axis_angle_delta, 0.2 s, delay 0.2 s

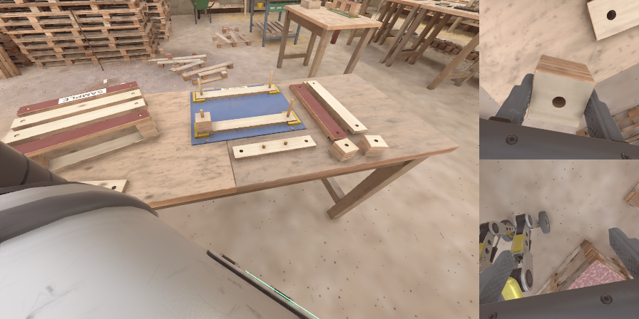R 262 -385 312, 0 0 -100, 0 -100 0, 110. L -86 737 104, 0 0 -100, -6 -100 0, 54. Base. Head 29 52. Camera 106 36 435, 54 30 -78, 48 -88 0

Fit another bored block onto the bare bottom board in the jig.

right position: 0.0 0.0 0.0
left position: 0.0 0.0 5.7; rotation: -0.94 -0.28 -0.20 0.1; gripper: 4.4
base: 0.0 0.0 0.0
